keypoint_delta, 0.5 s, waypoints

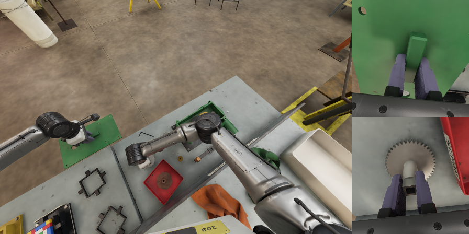R -169 687 69, 0 100 0, 55 0 -84, 18. L -427 559 153, 0 100 0, 54 0 -84, 18. Base. Camera 754, 0 90 43, 100 0 0

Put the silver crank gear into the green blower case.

R508430506509500485490500514 L500497500490501516508501486 B500500500
